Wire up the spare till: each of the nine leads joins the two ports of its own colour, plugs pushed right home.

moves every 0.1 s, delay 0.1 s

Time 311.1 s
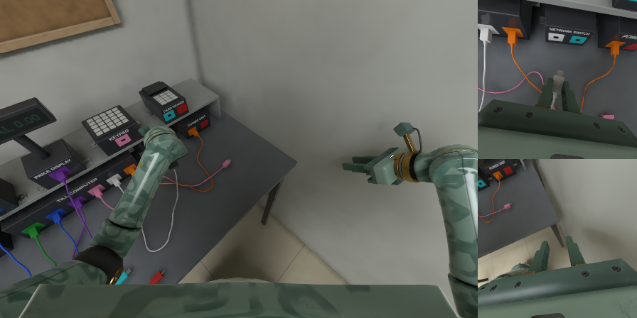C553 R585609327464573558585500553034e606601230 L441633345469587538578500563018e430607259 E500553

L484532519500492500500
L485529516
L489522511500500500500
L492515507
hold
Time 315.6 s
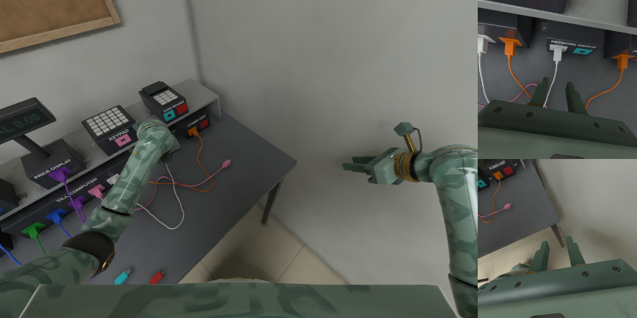C553 R585609327464573558585500553034e606601230 L435635349474590535581500559034e426603264 E500553

L522495465489532496500
L515496466489533497500
L506496466490533498500
L499497465492534499500
L491498463494534500500
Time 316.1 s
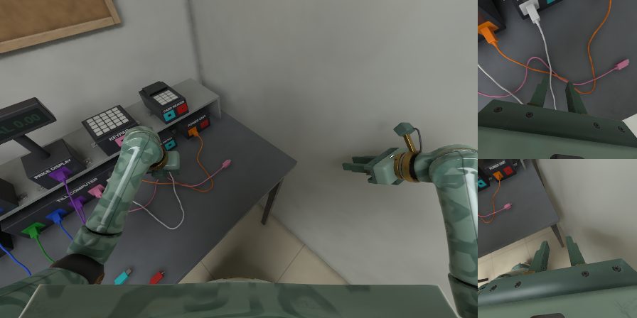C553 R585609327464573558585500553034e606601230 L445632330498597526600501506034e421606255 E500553

L486499460496533501500
L483500456498531501500
L482502451499529500500e468491455
L483503449501525498500e476491445
L484504448503521497500e483490437
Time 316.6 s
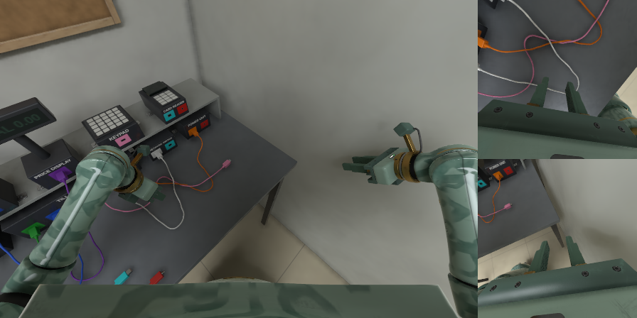C553 R585609327464573558585500553034e606601230 L438631308510598518587501450034e404603238 E500553

L484506449504516496500e492487430
L485507449505513495500e502484426
L484508451507511494500e513480423
L483509452507509493500e522477427
L482511453508507492500e528473433
